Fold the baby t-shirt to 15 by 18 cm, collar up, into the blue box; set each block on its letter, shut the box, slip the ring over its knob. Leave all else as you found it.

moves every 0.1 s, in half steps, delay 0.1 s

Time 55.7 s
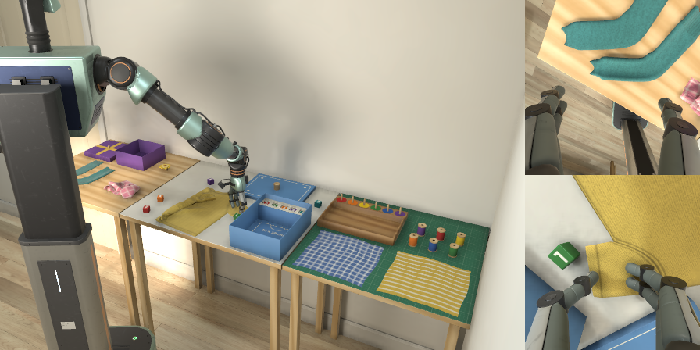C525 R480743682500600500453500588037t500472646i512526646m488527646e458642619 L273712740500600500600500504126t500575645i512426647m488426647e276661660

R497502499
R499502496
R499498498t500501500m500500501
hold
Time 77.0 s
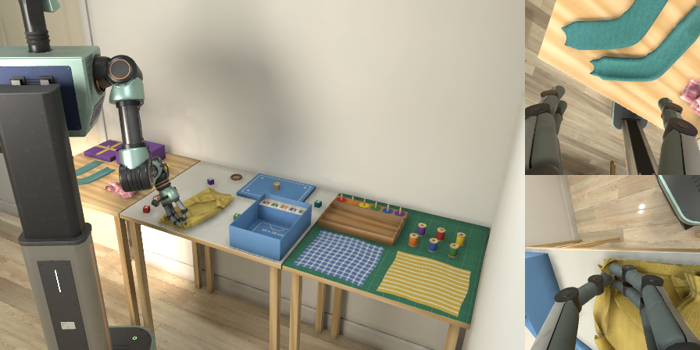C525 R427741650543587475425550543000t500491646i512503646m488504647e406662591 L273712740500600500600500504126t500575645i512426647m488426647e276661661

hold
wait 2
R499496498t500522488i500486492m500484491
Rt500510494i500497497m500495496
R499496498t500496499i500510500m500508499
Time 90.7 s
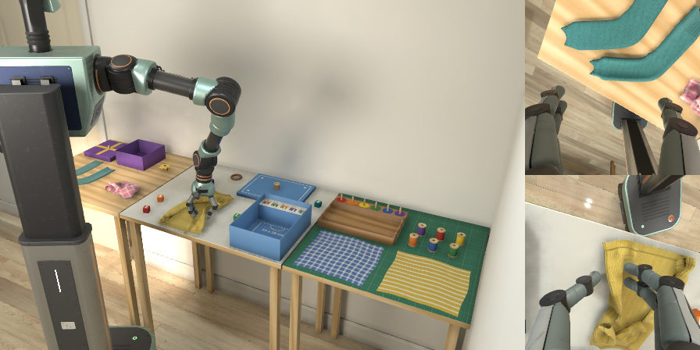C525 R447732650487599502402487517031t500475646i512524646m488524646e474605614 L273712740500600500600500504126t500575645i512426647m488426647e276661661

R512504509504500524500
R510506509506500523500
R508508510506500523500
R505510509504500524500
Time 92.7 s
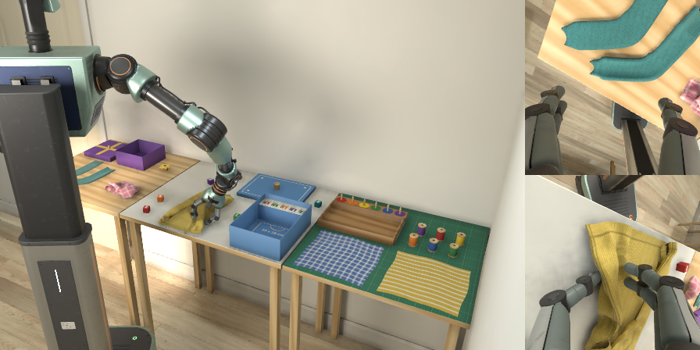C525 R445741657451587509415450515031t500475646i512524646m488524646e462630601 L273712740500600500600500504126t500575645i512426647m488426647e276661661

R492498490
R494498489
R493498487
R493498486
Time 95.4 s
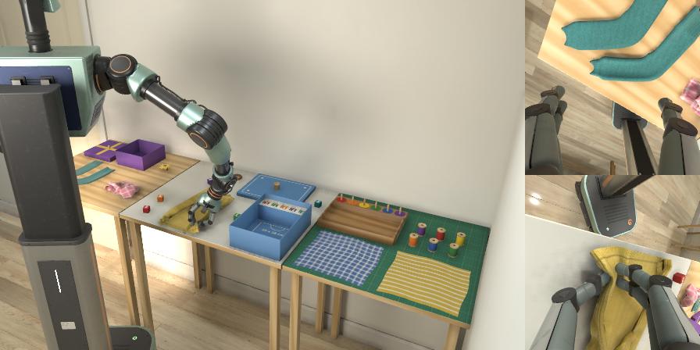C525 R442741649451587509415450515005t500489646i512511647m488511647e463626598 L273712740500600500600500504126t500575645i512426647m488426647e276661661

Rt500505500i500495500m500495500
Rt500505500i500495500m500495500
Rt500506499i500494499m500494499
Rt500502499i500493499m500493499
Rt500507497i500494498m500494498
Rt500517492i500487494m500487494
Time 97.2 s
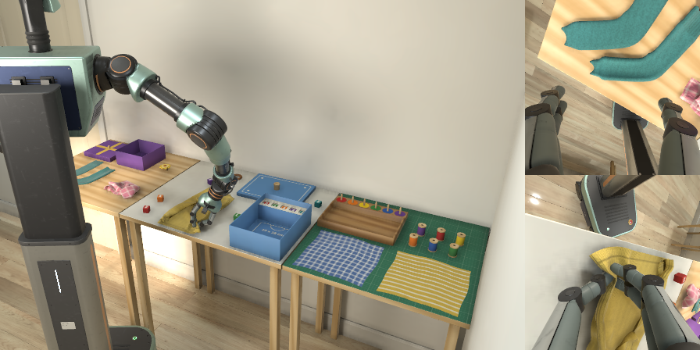C525 R442742649451587509415450515000t500493646i512505647m488507647e462627598 L273712740500600500600500504126t500575645i512426647m488426647e276661661

hold
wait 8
R499496498499500496500
R497494499498502494500
R497492499499504490500
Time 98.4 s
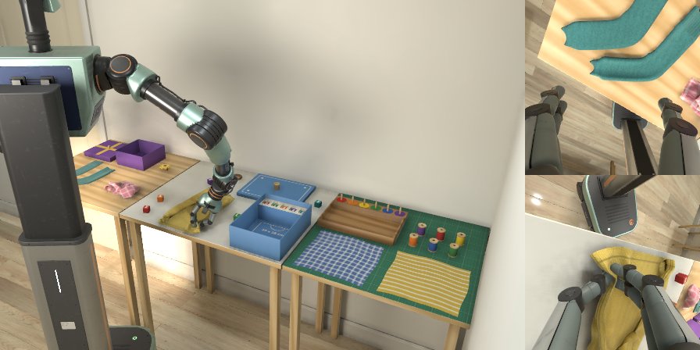C525 R443742649452587508414451515000t500493646i512505647m488507647e462626598 L273712740500600500600500504126t500575645i512426647m488426647e276661661

R497492497498506488500
R497490497497506484500
R496488495496506482500
R495486498495508480500
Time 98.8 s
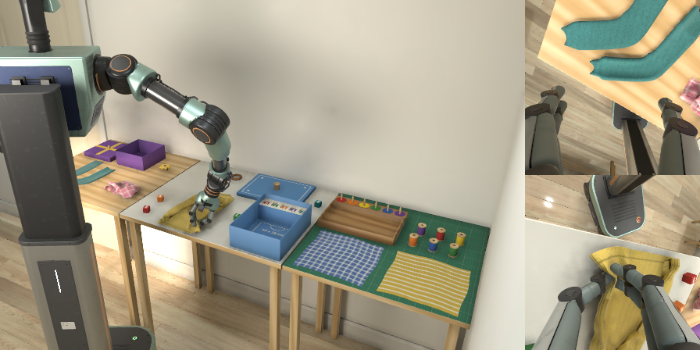C525 R442740648461592508410460520000t500493646i512505647m488507647e465622598 L273712740500600500600500504126t500575645i512426647m488426647e276661661

R495486498495510479500
R495486498495510479500
R492486496495510479500
R490488497495510479500
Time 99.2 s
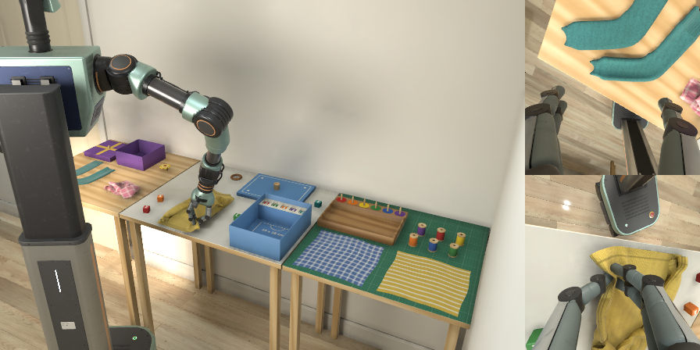C525 R442738648475597507407474526000t500493646i512505647m488506647e467617599 L273712740500600500600500504126t500575645i512426647m488426647e276661661

R489486500493512479500
R486486503493512479500
R484488503493512479500
R484490503493512479500
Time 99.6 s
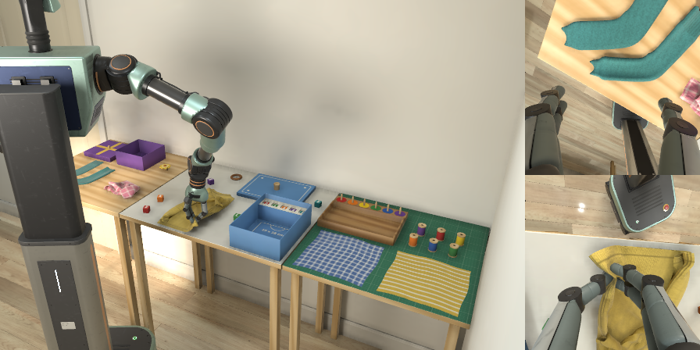C525 R440736648489599503407489534000t500493646i512505647m488506647e467617598 L273712740500600500600500504126t500575645i512426647m488426647e276661661

R482492504493512479500
R482496504493512479500
R482498504491512480500
R482498504491510482500
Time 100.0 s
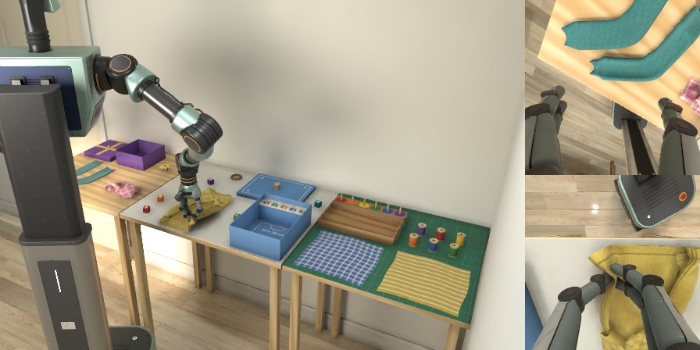C525 R437735649504600498410504543000t500493646i512505647m488506647e459627592 L273712740500600500600500504126t500575645i512426647m488426647e276661661

R482500504490510482500
R482500504489510481500
R481500507489512481500
R481502507489512481500
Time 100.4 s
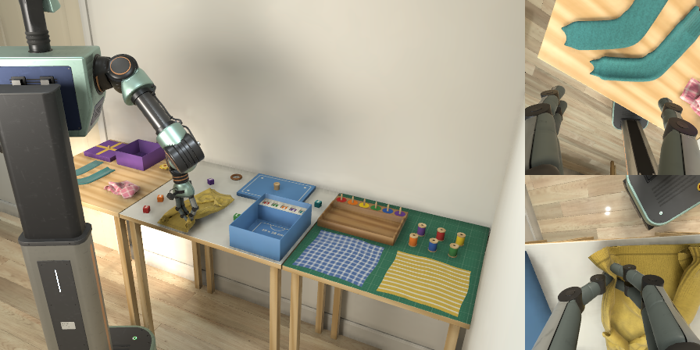C525 R434735650515599491414517547000t500493646i512505647m488506647e445641587 L273712740500600500600500504126t500575645i512426647m488426647e276661661

R481504507489510481500
R481506507490510482500
R481508507490510482500
R483510506487510481500
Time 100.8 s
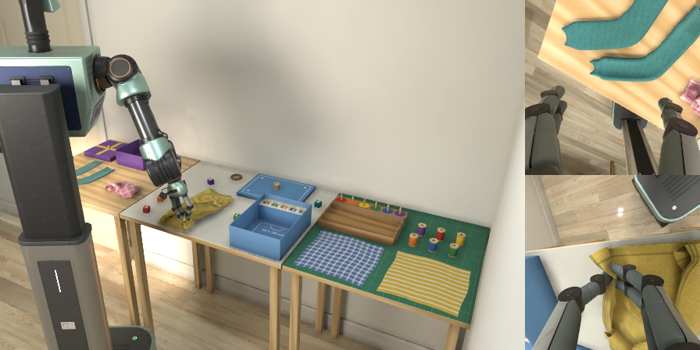C525 R431736652527594481422533553000t500493646i512505647m488506647e428654588 L273712740500600500600500504126t500575645i512426647m488426647e276661661

R481512507487512481500
R483512506488510485500
R485512505491510486500
R489512506492508488500
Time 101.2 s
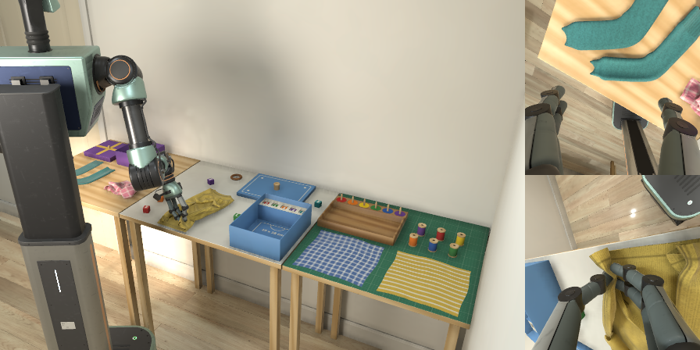C525 R428739653536588470431547555000t500493646i512505647m488506647e413663594 L273712740500600500600500504126t500575645i512426647m488426647e276661661

R491510503492508490500
R492508503495506493500
R494506502496504495500
hold
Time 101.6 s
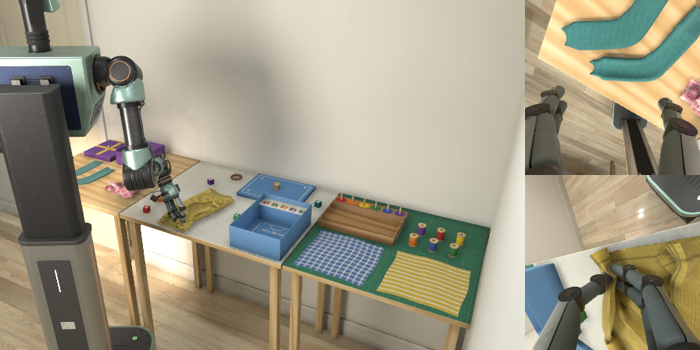C525 R426741654540584465437554556000t500493646i512505647m488506647e406666600 L273712740500600500600500504126t500575645i512426647m488426647e276661661

hold
hold
R499500498
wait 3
R501498502500504500500
R501498504500506500500
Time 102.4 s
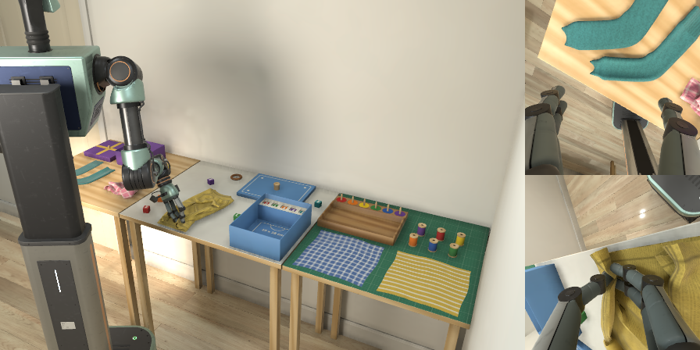C525 R426741655541584464437555555000t500493646i512505647m488506647e405667601 L273712740500600500600500504126t500575645i512426647m488426647e276661661

R504500505500506500500
R504500505500506500500
R504500505500508500500
R502498506
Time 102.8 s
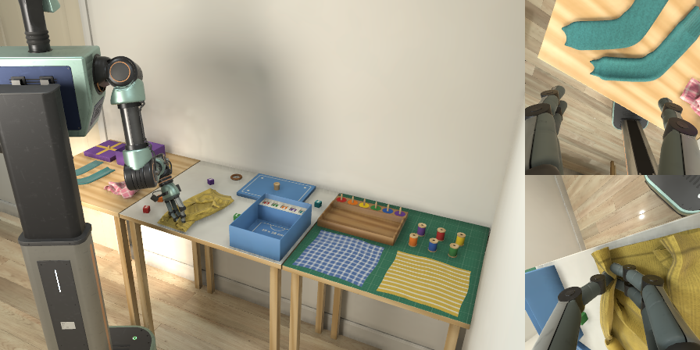C525 R426742655539584462439555558000t500493646i512505647m488506647e406667603 L273712740500600500600500504126t500575645i512426647m488426647e276661661

R501498504500504500500
hold
hold
hold
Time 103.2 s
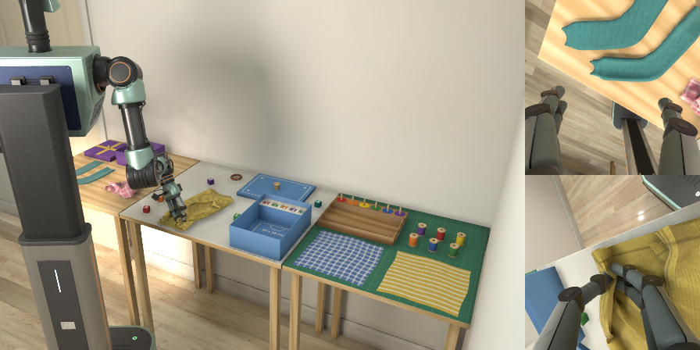C525 R427741657538584460442555560000t500493646i512505647m488506647e407667605 L273712740500600500600500504126t500575645i512426647m488426647e276661661

hold
hold
R501500497
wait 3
Rt500524486i500483491m500482491
Rt500511493i500494495m500493495
Rt500495498i500507499m500506499
Rt500489499i500511500m500510500
Rt500488500i500512501m500511501
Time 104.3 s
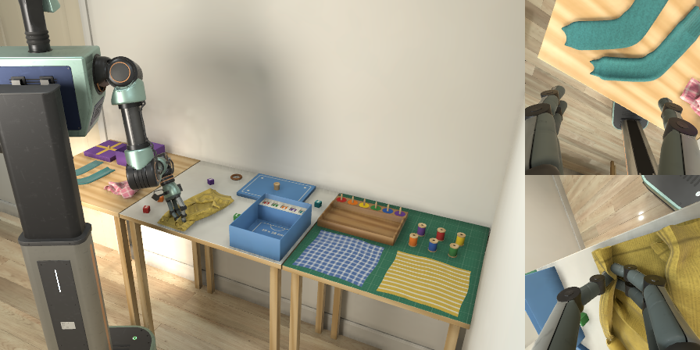C525 R427742657538584460441555560000t500492645i512506646m488507646e408667604 L273712740500600500600500504126t500575645i512426647m488426647e276661661

Rt500492501m500507501
Rt500498500i500503500
hold
hold
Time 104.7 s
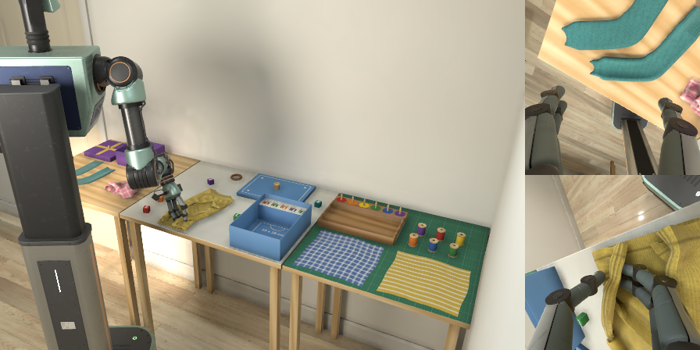C525 R427742657538584460441555560017t500482645i512517647m488516647e408667604 L273712740500600500600500504126t500575645i512426647m488426647e276661661

Rm500499500
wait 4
R497492503
R492486507
R489478510
R487472511
R490472508505498502500
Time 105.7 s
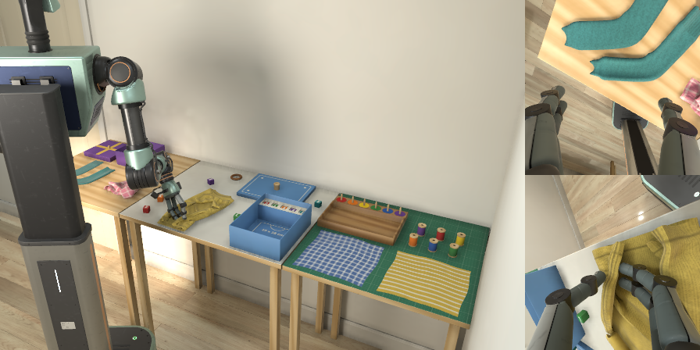C525 R425739658538584460441555560017t500482645i512517647m488516647e407668605 L273712740500600500600500504126t500575645i512426647m488426647e276661661

R496476501509496507500
R504480492514492514500
R506484487516490520500
R509486484516490520500
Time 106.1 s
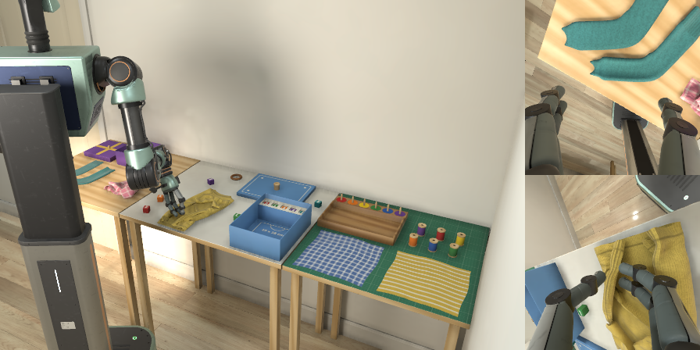C525 R424734659534588466437548561017t500482645i512517647m488516647e409666601 L273712740500600500600500504126t500575645i512426647m488426647e276661661

R510486481517490519500
R510488481518490521500
R512490479518490521500
R513492478518490521500
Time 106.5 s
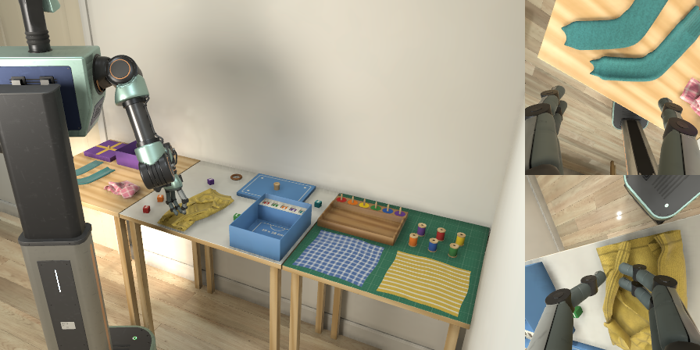C525 R426732656523595480427531560017t500482645i512517647m488516647e424658592 L273712740500600500600500504126t500575645i512426647m488426647e276661661

R515494478517490519500
R519496476515488518500
R521500476510488518500
R525502476509488514500
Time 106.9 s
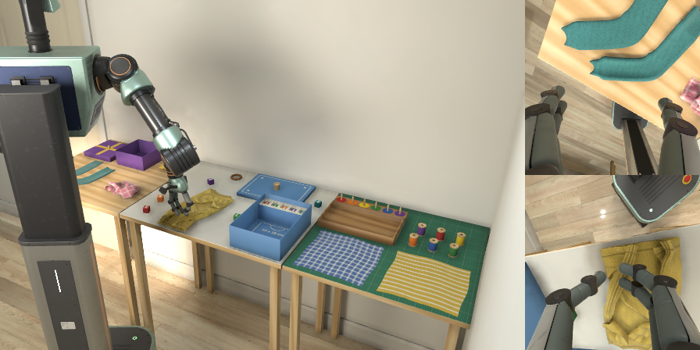C525 R429731652511599492419513557017t500482645i512517647m488516647e444642587 L273712740500600500600500504126t500575645i512426647m488426647e276661661

R527502475508490512500
R522502479508492510500
R517502483505494507500
R509500490503496503500
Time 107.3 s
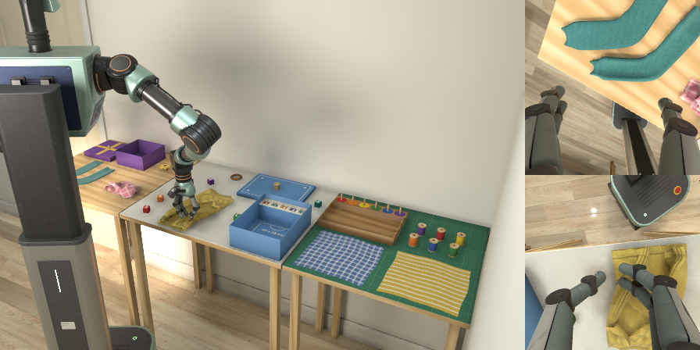C525 R434732648502600499414502551017t500482645i512517647m488516647e460626591 L273712740500600500600500504126t500575645i512426647m488426647e276661661

hold
R497498499
hold
hold
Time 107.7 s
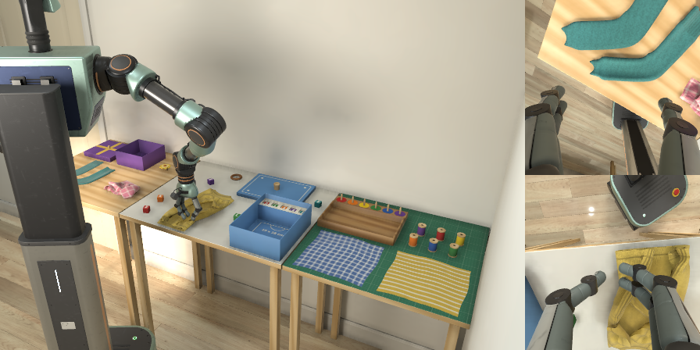C525 R435732647500600500413500550017t500482645i512517647m488516647e462623592 L273712740500600500600500504126t500575645i512426647m488426647e276661661

R507494508500498500500t500496500i500504500m500505500
R514490521500494500500t500490500i500510500m500510500
R523488534500490500500i500509500
R528486543500488500500
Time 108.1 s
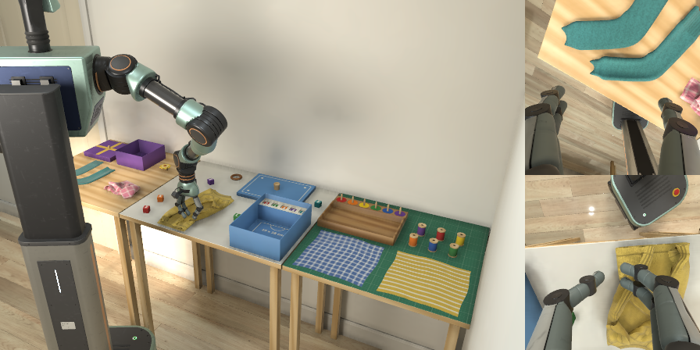C525 R436731649500600500412500548025t500478645i512521647m488520647e464622595 L273712740500600500600500504126t500575645i512426647m488426647e276661661

R532488548500486500500m500503500
R531488551500486500500
R531492551500486500500
R531494551500486500500
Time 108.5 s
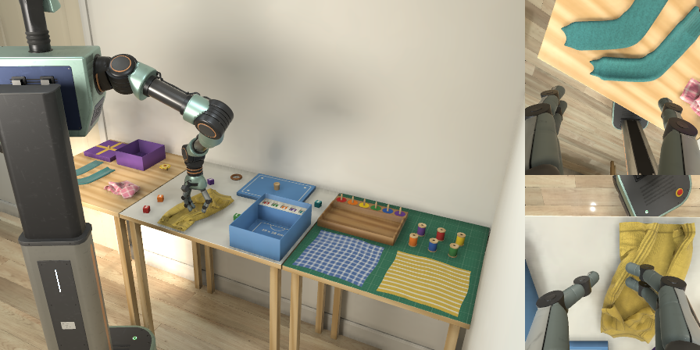C525 R442729659500600500408500540037t500472645i512526647m488526647e468620604 L273712740500600500600500504126t500575645i512426647m488426647e276661661

R531496551500488500500
R531498551502488499500
R531502551502490499500
R531506551500490500500
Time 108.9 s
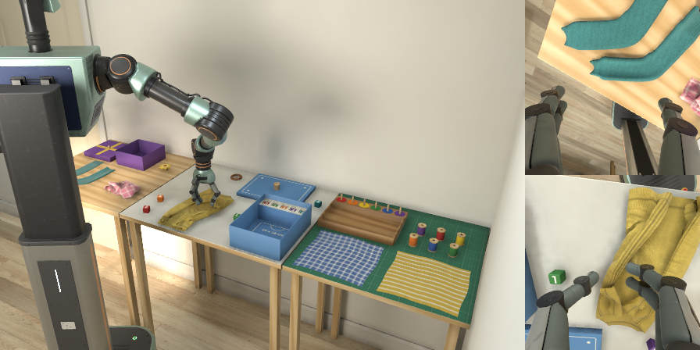C525 R449729670500600500405500531037t500472645i512526647m488526647e467624608 L273712740500600500600500504126t500575645i512426647m488426647e276661661

R529508551500490500500
R526508548500490500500
R520506539502492499500
R514506527
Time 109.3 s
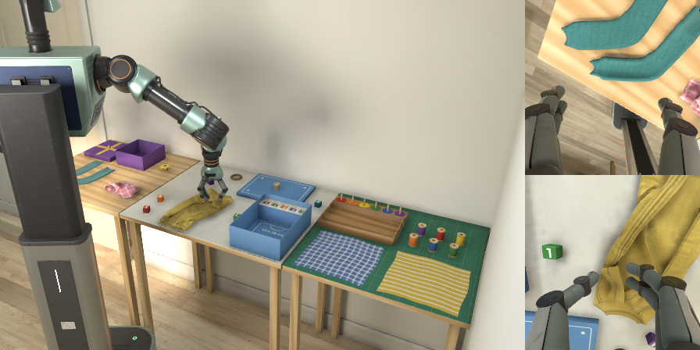C525 R456731681500600500403500524037t500472645i512526647m488526647e462634611 L273712740500600500600500504126t500575645i512426647m488426647e276661661

R507502513501498497500
hold
R499498498
R499498498500500500500
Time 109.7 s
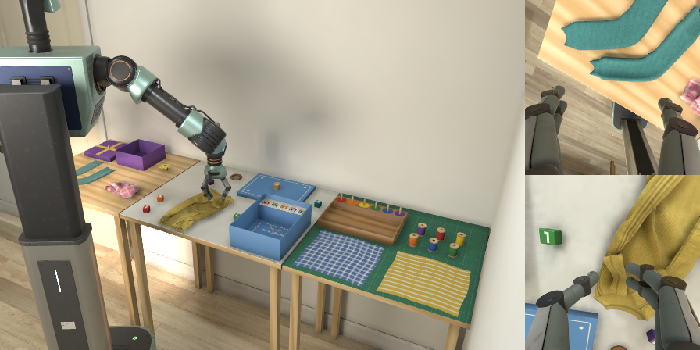C525 R458732685500600500403500522037t500472645i512526647m488526647e460638613 L273712740500600500600500504126t500575645i512426647m488426647e276661660

hold
Rt500504500i500496500m500496500
R497502499500498500500t500503499i500497499m500497499
R497506497500496500500t500511498i500491498m500491498
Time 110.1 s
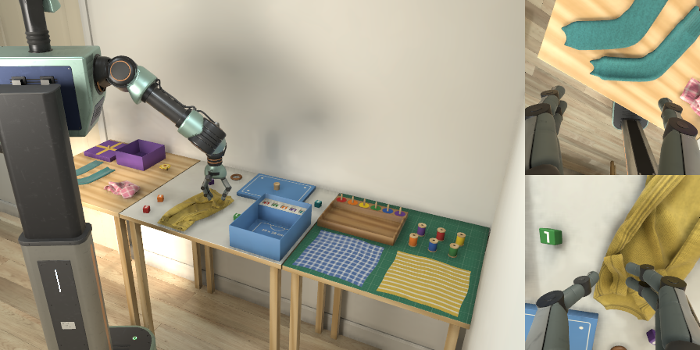C525 R458732685500600500403500522036t500473645i512526647m488526647e460638613 L273712740500600500600500504126t500575645i512426647m488426647e276661661

R497510497500496500500t500502500i500498500m500498500
R499512496500494500500t500509498i500493498m500492498
R497514499500494500500t500497501i500502501m500502501
R497516499500494500500
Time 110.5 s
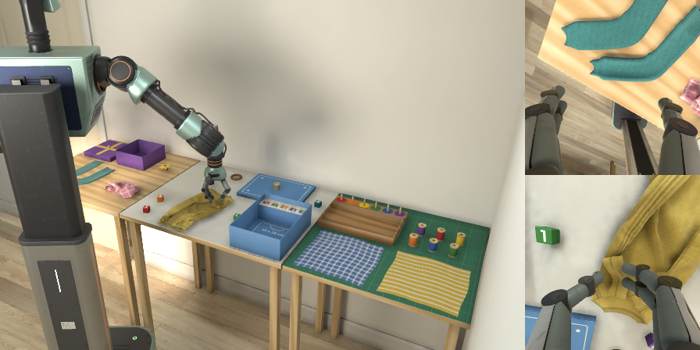C525 R458734685500600500402500519023t500480644i512520646m488520646e458640613 L273712740500600500600500504126t500575645i512426647m488426647e276661661

R497516499500494500500
R497514497502492499500
R497514497502492499500
R497516497500494500500
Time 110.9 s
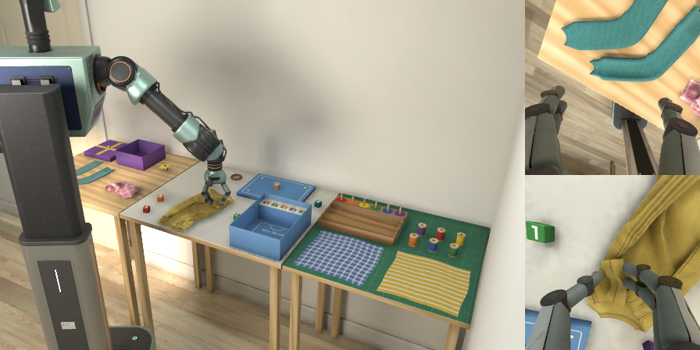C525 R457738685500600500401500514027t500477645i512522646m488522647e455644613 L273712740500600500600500504126t500575645i512426647m488426647e276661661

R497512499500496500500
R497508499499496498500
R497504499
hold
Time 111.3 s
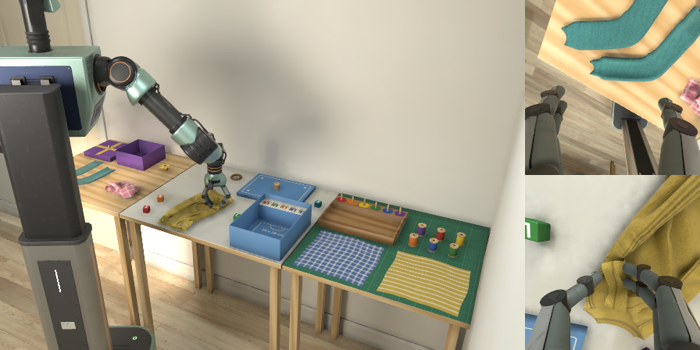C525 R457741685500600500401500511028t500477645i512522647m488522647e453646614 L273712740500600500600500504126t500575645i512426647m488426647e276661661

hold
hold
hold
R499496498
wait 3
R497496499t500504500i500495500m500495500
R496496499
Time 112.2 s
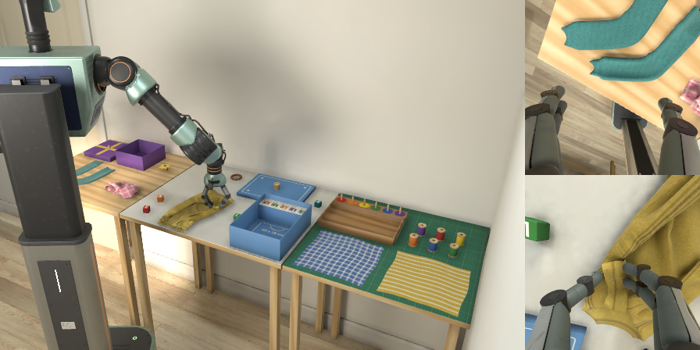C525 R457741685501600500401501510028t500477645i512522647m488522647e453647614 L273712740500600500600500504126t500575645i512426647m488426647e276661661

R493498498i500495500m500495500
R493498498t500504501i500495500m500495500
R493498498i500495500m500495500
R493498498t500504500i500495500m500495500
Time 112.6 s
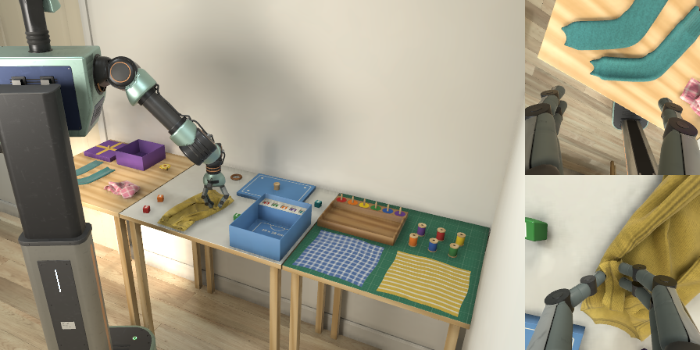C525 R456741685501600500401501510016t500482646i512516647m488516647e452647614 L273712740500600500600500504126t500575645i512426647m488426647e276661661

Rt500506500i500495500m500495500
Rt500506500i500495500m500495500
Rt500505500i500495500m500495500
Rt500506500i500495500m500494500
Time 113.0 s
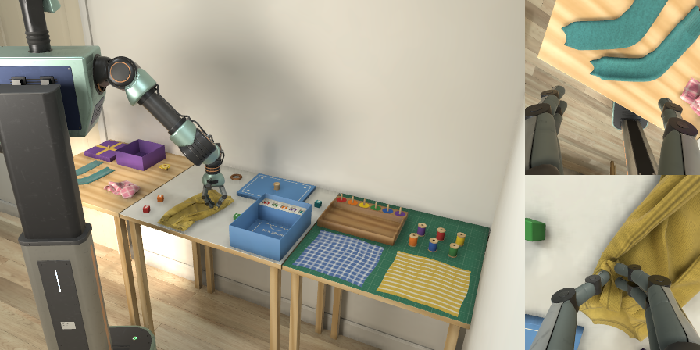C525 R456741685501600500401501510005t500488646i512510647m488510647e452647613 L273712740500600500600500504126t500575645i512426647m488426647e276661661

Rt500506500i500495500m500494500
Rt500506500i500494500m500494500
Rt500506500i500494500m500494500
Rt500503499i500497499m500498499
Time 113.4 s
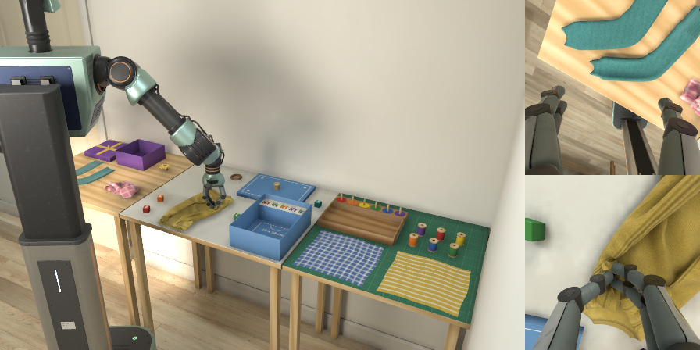C525 R456741685500600500401501510000t500493647i512507648m488504647e452647613 L273712740500600500600500504126t500575645i512426647m488426647e276661661

Rt500513494i500489495m500491496
Rt500522488i500481491m500484492
Rt500526484i500477488m500480489
hold
hold
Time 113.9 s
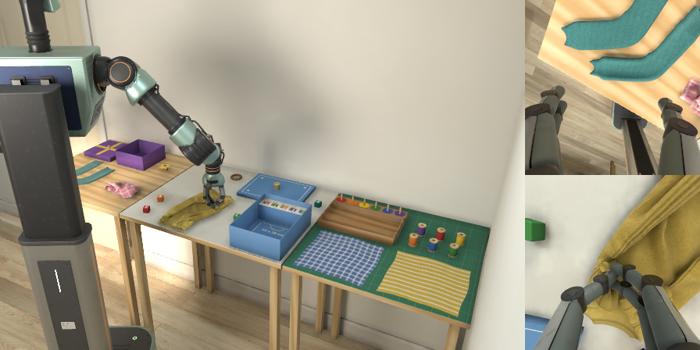C525 R456741685500600500401501510000t500500644i512501646m488500646e452647613 L273712740500600500600500504126t500575645i512426647m488426647e276661661

Rt500520487
Ri500487492
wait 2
R497496499501502497500
R496494501500504494500
R492492503499506490500
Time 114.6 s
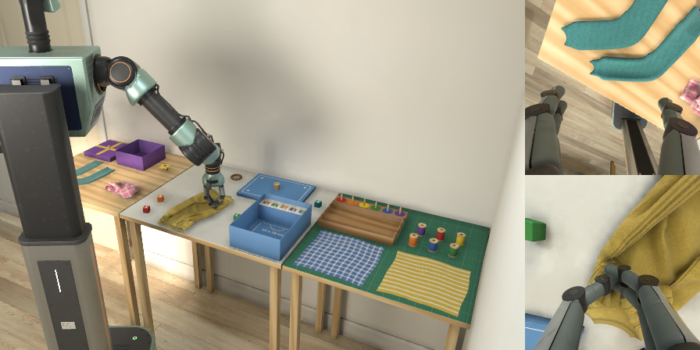C525 R456741685502600500401502511000t500501644i512497645m488500646e452647613 L273712740500600500600500504126t500575645i512426647m488426647e276661661

R489492504498506488500
R489494504497508486500
R489494504498510484500
R489494506498510484500
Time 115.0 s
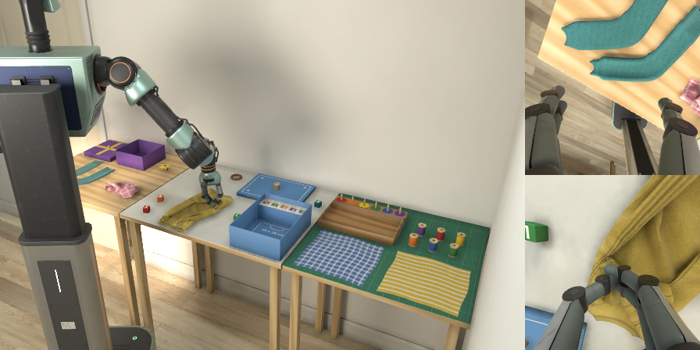C525 R454740686510599498402510516000t500501644i512497644m488500646e449650613 L273712740500600500600500504126t500575645i512426647m488426647e276661661

R489496506497508484500
R489498506497508484500
R489500506497508484500
R489500504497508484500
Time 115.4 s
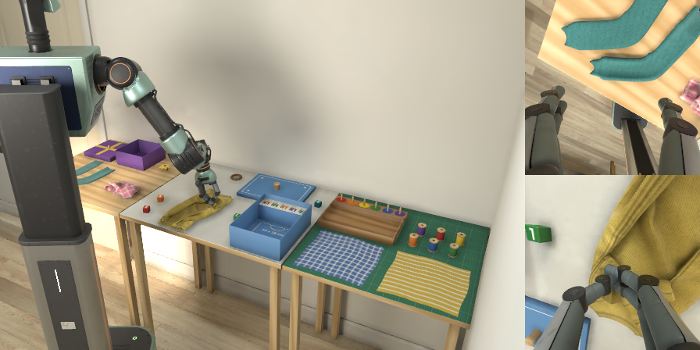C525 R453739687521598495405522522000t500501643i512497644m488500646e442656615 L273712740500600500600500504126t500575645i512426647m488426647e276661661

R489500506497508484500
R489502506497508484500
R489504506495508485500
R489504504496506489500
